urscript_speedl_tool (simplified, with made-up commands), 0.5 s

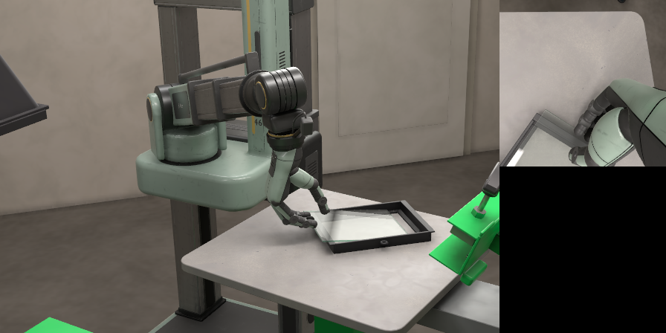R 88 598 1330, 65 75 13, -73 67 -14, 15, tips 15 32 124, 21 62 126, 4 62 125, -13 62 122. Camera 1575, -2 35 94, 100 5 0

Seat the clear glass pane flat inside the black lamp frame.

speedl(in_tool([0.001, -0.024, 0.027, 0.00, 0.00, 0.00]), a=5)
rq_move(213)
set_thumb([0.000, 0.000, 0.000])
set_index([0.000, 0.000, 0.000])
set_middle([0.000, 0.000, 0.000])
set_ring([0.000, 0.000, 0.000])
